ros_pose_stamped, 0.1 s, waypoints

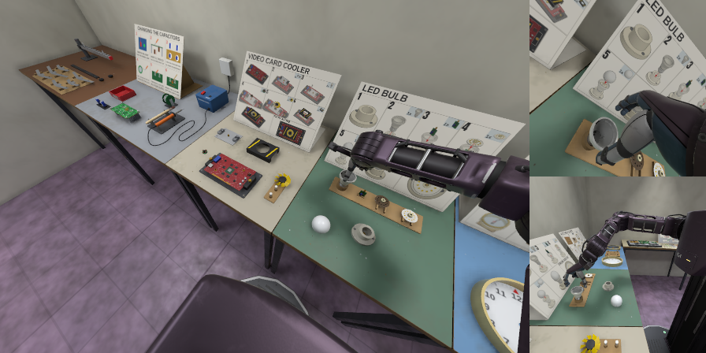R 572 -7 99, 0 1 -100, 99 -15 0, 70, tips 12 -2 105, 20 80 105, 6 81 105, -8 33 55, -18 33 50. Base. Camera 114 38 551, 50 32 -80, 54 -84 0
pose: {position: {x: 0.5719, y: -0.0067, z: 0.0989}, orientation: {x: -0.760, y: -0.650, z: -0.001, w: 0.003}}
gripper: {position: 0.0699}
thumb: {thumb_x: 0.0124, thumb_y: -0.0020, thumb_z: 0.1048}
index: {index_x: 0.0201, index_y: 0.0804, index_z: 0.1052}
middle: {middle_x: 0.0056, middle_y: 0.0805, middle_z: 0.1052}
ring: {ring_x: -0.0080, ring_y: 0.0334, ring_z: 0.0554}
little: {little_x: -0.0176, little_y: 0.0330, little_z: 0.0501}
base: {forward: 0.0000, left: 0.0000, turn_left: 0.000}

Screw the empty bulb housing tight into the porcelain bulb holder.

pose: {position: {x: 0.5685, y: -0.0064, z: 0.0989}, orientation: {x: -0.757, y: -0.653, z: -0.001, w: 0.001}}
gripper: {position: 0.0693}
thumb: {thumb_x: 0.0125, thumb_y: -0.0015, thumb_z: 0.1046}
index: {index_x: 0.0200, index_y: 0.0806, index_z: 0.1049}
middle: {middle_x: 0.0055, middle_y: 0.0802, middle_z: 0.1050}
ring: {ring_x: -0.0081, ring_y: 0.0335, ring_z: 0.0539}
little: {little_x: -0.0175, little_y: 0.0331, little_z: 0.0501}
base: {forward: -0.0002, left: 0.0000, turn_left: 0.000}
